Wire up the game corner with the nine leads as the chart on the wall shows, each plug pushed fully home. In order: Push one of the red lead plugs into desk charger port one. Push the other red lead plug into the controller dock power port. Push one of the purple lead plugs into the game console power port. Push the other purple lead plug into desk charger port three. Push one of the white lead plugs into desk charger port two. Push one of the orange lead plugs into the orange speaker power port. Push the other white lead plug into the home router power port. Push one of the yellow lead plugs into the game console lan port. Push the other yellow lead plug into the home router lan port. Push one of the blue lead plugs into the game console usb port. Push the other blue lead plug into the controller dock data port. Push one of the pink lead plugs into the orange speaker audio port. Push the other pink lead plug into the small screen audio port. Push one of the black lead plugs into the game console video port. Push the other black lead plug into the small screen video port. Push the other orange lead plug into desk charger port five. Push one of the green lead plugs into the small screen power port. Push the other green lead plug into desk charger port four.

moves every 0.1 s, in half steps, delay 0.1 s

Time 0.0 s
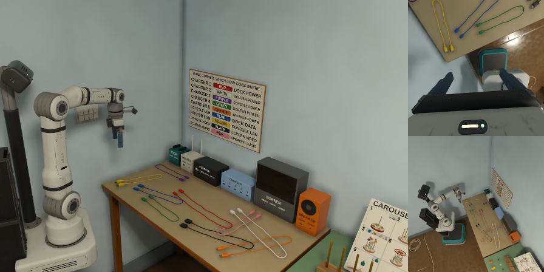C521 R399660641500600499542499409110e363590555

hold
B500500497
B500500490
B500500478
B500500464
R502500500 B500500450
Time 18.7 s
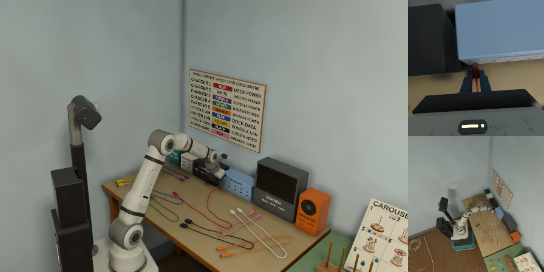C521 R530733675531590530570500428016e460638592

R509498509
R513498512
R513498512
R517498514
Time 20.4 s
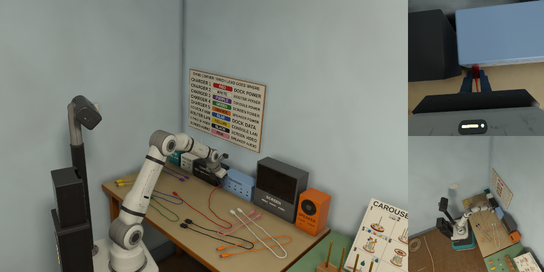C521 R531733676531590531570500428024e460638593

R496496498
R485474488
R470452476500494500500
R447448472500476500500
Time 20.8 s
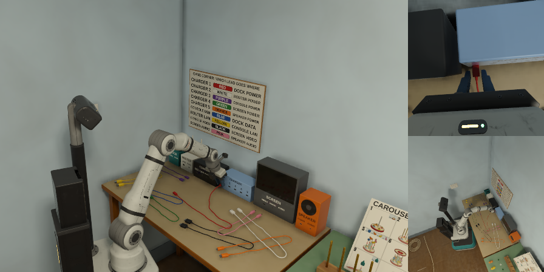C521 R529729675531590531570500429025e457635589

R427460473500458500500
R412478478500444500500
R408492479500436500500
R408502481500434500500
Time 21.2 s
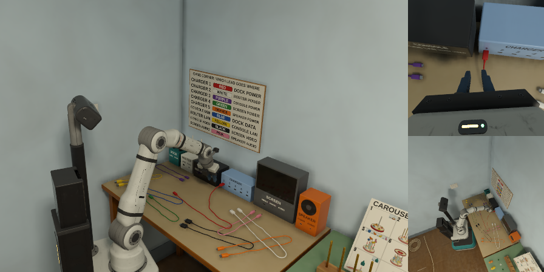C521 R513722669520590539589500455025e448629579

R406502479500432500500
R406500479500432500500
R406500477500434500500
R406502477498434500500
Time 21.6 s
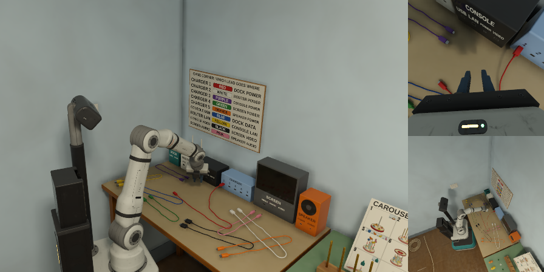C521 R493722665500590544600499502025e442626572

R406504477498434502500
R410518478500436502500
R420534479500442502500
R447546486500462500500
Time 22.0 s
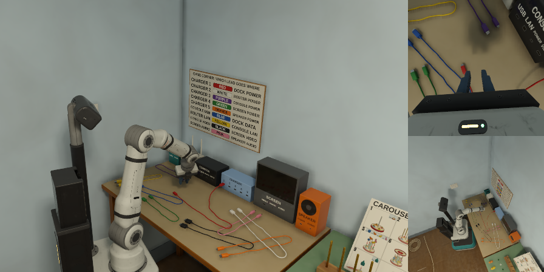C521 R474725660480590539588499547025e439625571

R477548493500482500500
R494532497
R500514500
hold
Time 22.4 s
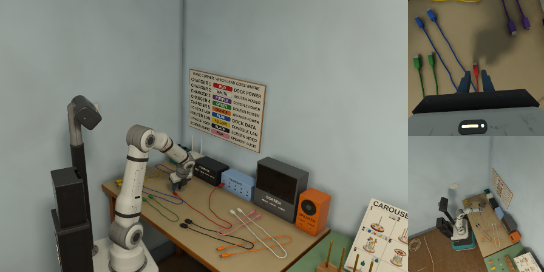C521 R469733659475590536581499558025e441626573

hold
hold
R498512500
R498522500
R496530504
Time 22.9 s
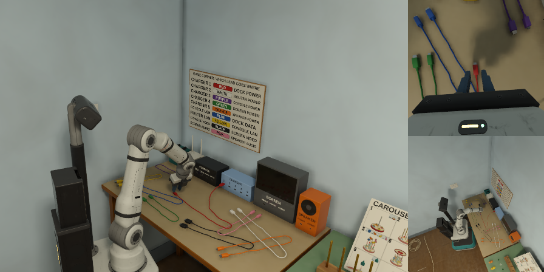C521 R469735658475590536581500558025e442626575

R495528506
R498522504498500500500
R500512502
hold
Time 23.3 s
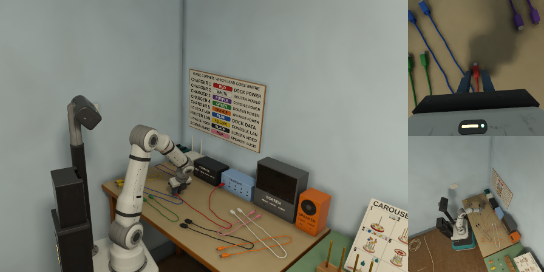C521 R468740659475590535581500558025e443628578

hold
R500502502500500500482
hold
hold
hold
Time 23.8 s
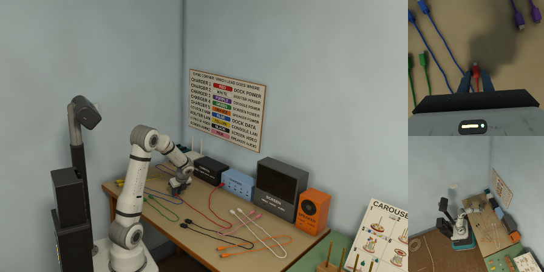C521 R468740659475590535581500558016e443628578

R500502502
hold
hold
R500502500
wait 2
R499470510500506500500
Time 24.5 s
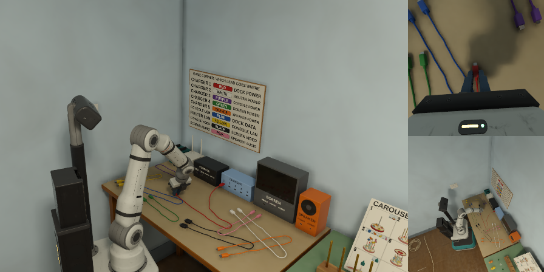C521 R468740659475590535581500558013e443628578

R496434520500512500500
R495404528500516500500
R494396534500520502500
R493398545500526502500
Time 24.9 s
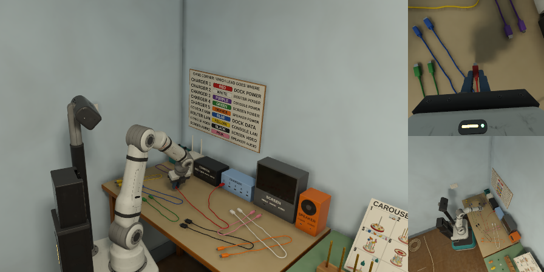C521 R467725664478590537587500550013e438625571

R487408561502534500500
R480436582502546500500
R476464600500554500500
R473492610500558500500
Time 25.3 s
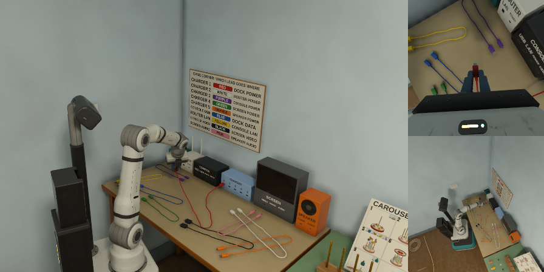C521 R464709678490590542597500524013e435625574

R471510609502560500500
R472518607502560500500
R472518607502560502500
R472520607502560502500
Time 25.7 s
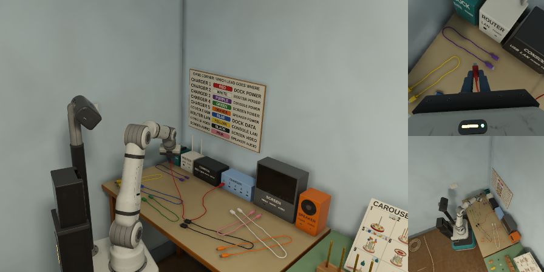C521 R458711701509590542598500481013e434631591

R472520605502558500500
R474524604500556500500
R479528598500552500500
R484542585502542500500
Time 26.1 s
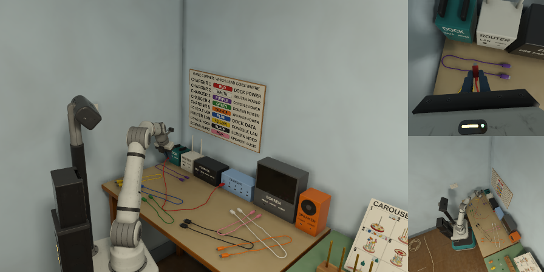C521 R452715723525591535582500442013e430645614

R492554570502528500500
R500564552502514500500
R507566541
R512550532
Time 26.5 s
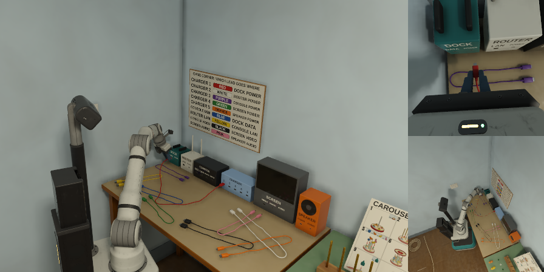C521 R451727737531590530570500429013e430659628

R517532528500500500500
R514514518
R507506509
hold
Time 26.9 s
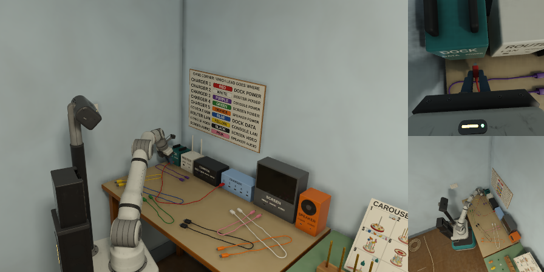C521 R454734742531590530570500429013e431664632

hold
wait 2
R502498500
R506496503
R507496505
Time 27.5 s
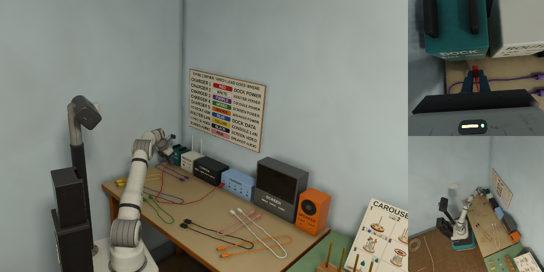C521 R454733742531590530570500429013e431664632

R509498507
R509500507
R509500507
R507500507
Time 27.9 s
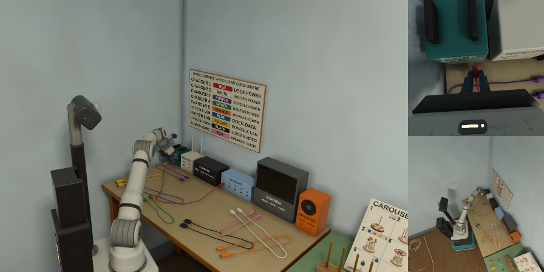C521 R456733744531590530570500429013e432666634

R507498507
R509498509
R511498509
R513500512
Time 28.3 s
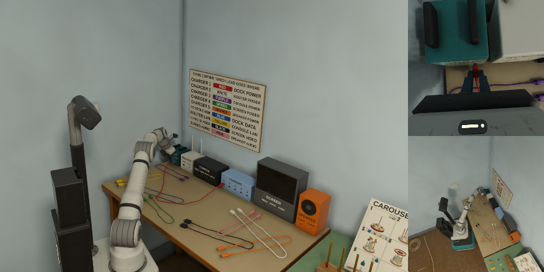C521 R457733745530591529570500429013e433669635

R515500514
R515500514
hold
R511500509504500496500
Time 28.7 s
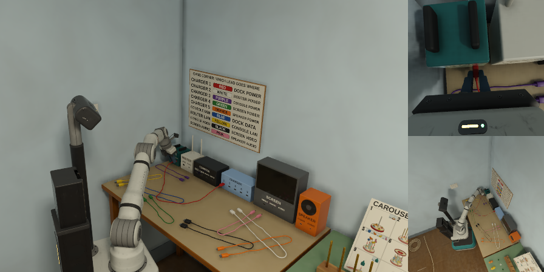C521 R458733746530591529570500429013e433670636

hold
hold
R507500507
R506500503
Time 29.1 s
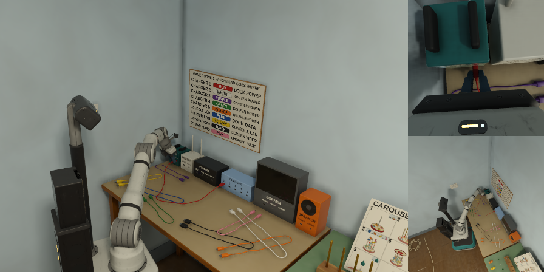C521 R458733746530591529570500428013e433670636

R502500500
R498498498
hold
R498498496
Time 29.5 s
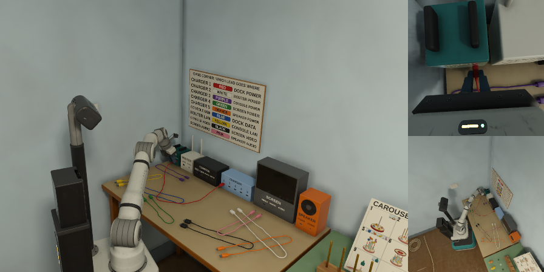C521 R458733746531590531570500429013e433668635

hold
hold
R500498498500500500500
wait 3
R500498500
hold
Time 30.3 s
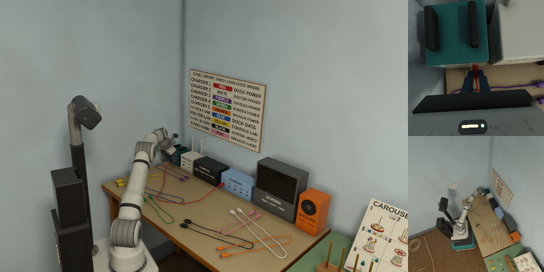C521 R458733746531590531570501429013e433668635

hold
hold
R500498500500500500510
R500500500500500500509
hold
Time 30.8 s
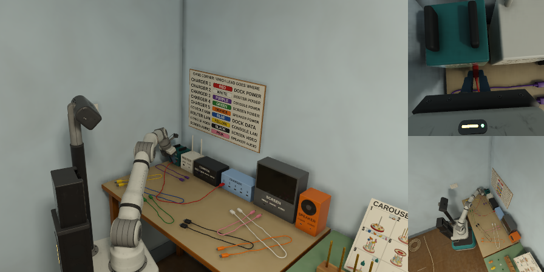C521 R458733746531590531570500429019e433668635

hold
hold
R493482489500502500500
R483454476500506500503
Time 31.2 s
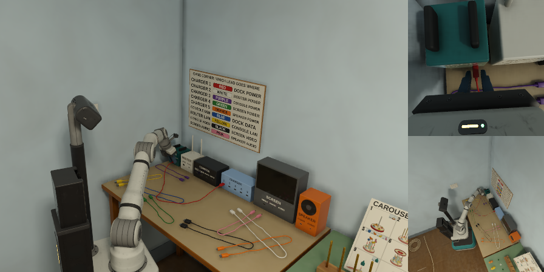C521 R458733745531590531570500429022e433667634

R490442461500522500500
R510454447498544500500
R531474443498560500500
R538488446500568500500
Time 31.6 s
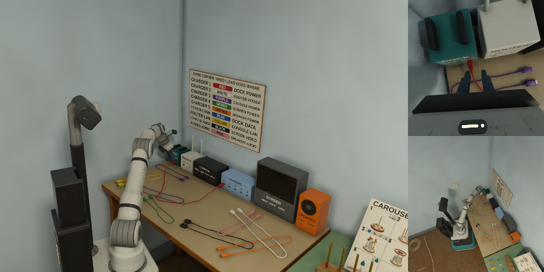C521 R458723736537590523553500415025e431661630

R542498448500568500500
R542502448498568500500
R540498450502568500500
R537500454510564499500
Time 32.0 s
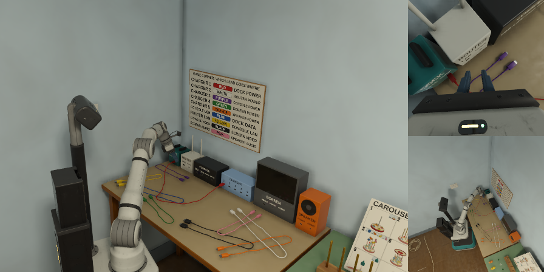C521 R466722725543590503506501400025e434662631

R537500454512564497500
R538500450510564497500
R537510454508564497500
R538524452506564497500
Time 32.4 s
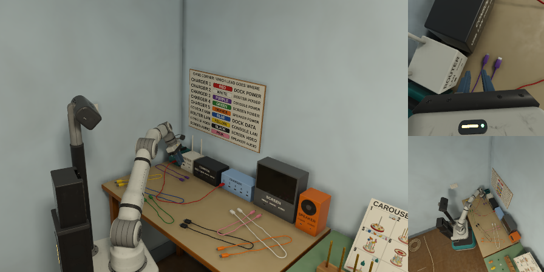C521 R474723716543590490460509409025e438661629

R528540463502550498500
R514548480500528500500
R503538492500512500500
R500522498
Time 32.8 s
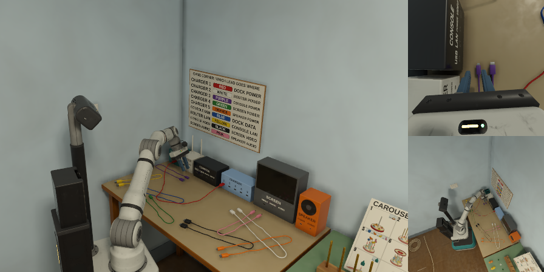C521 R479731709539590479434511425025e441664631

hold
hold
hold
hold
R498510498500488500504
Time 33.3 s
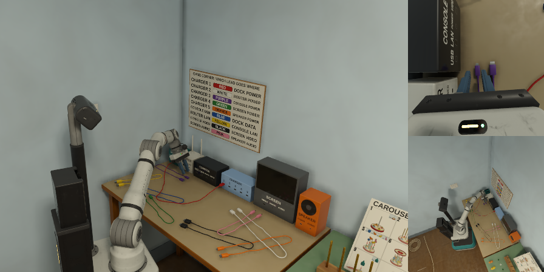C521 R479733709539589479434511426025e441664631

R498524496500480500500
R500528496500484500500
R504528496
R506522497
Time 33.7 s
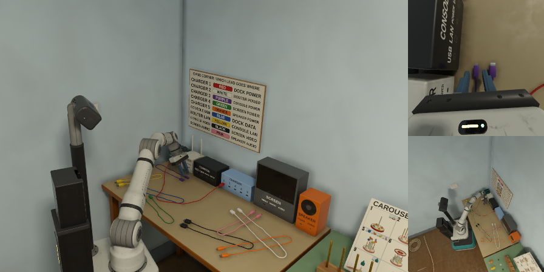C521 R479737709541589483442511420029e440662629

R504514498
hold
hold
R500500500502500500478
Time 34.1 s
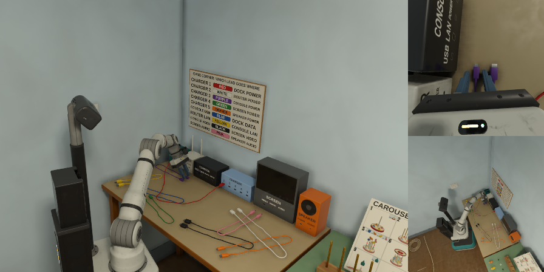C521 R480740708541589483442511420029e440662629

hold
hold
R500500500
hold
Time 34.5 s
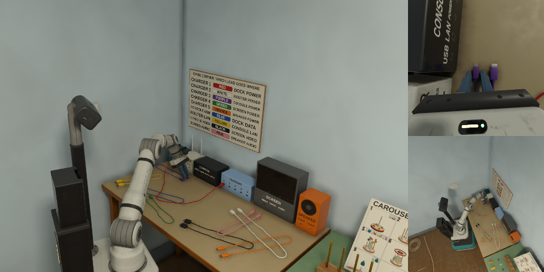C521 R480740708541590483442512420014e440662629

hold
hold
hold
R503470494498492500500
R505438489496480500500
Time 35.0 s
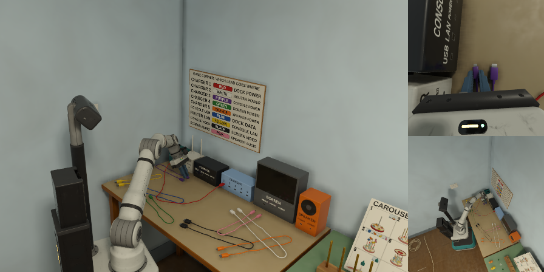C521 R480739708541590483442512419013e440661628

R512420481489466505500
R519428476483454510500
R526448471485444506500
R526466465492438501500
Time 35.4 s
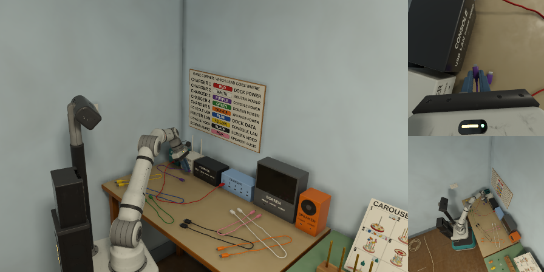C521 R483724704541590487466502406013e441651620

R524484463496436500500
R524498465498434500500
R524508465500434500500
R522512462502434500500
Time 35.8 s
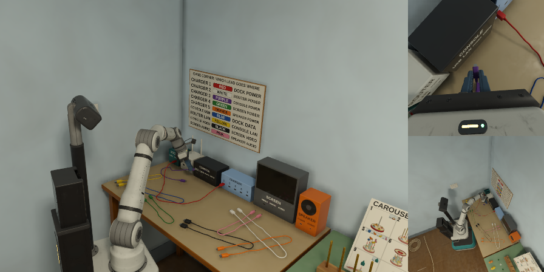C521 R489722697543590506514500401013e441640605

R524518463500434500500
R526522465500436500500
R531532471500444500500
R539540478500456500500
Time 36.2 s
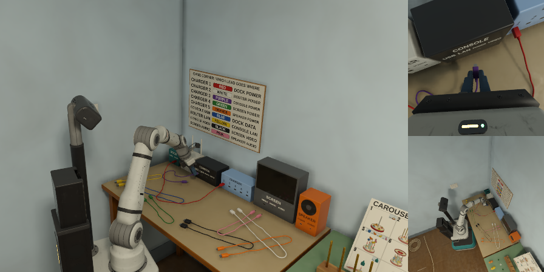C521 R494726689536590525557500418013e444634594

R539536496500474500500
R533524510
R519510512
R509504505
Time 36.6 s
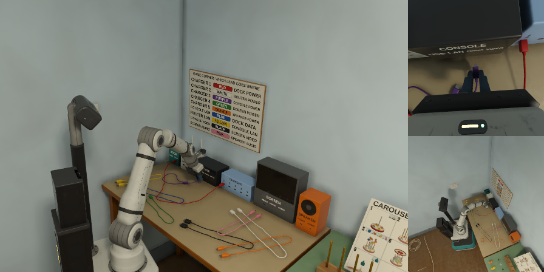C521 R502733689531590531570500428013e448636596

hold
hold
R500500500
hold
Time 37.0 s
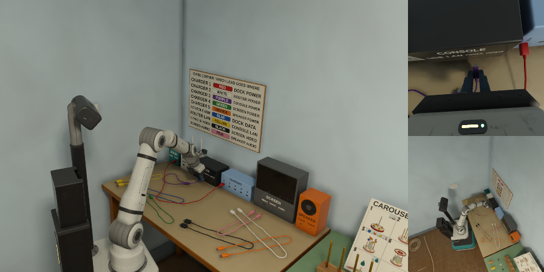C521 R502733689531590530570500428013e448636597

hold
hold
R502498500
R506496503500498500500
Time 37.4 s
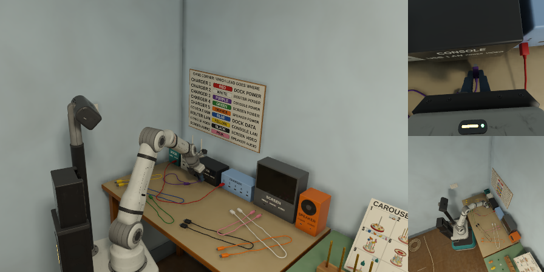C521 R502733689531590530570500428013e448636597

R507496505
R509498507
R507500509
R507500509
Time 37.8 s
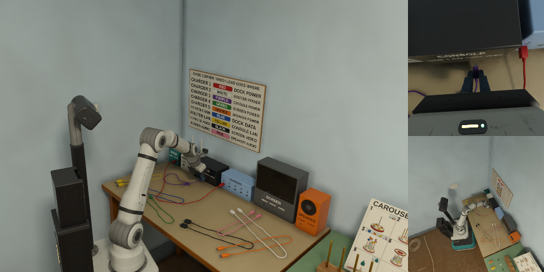C521 R504733691531590531570500429013e449637598

R507498507
R509498507
R509500507
R507500509
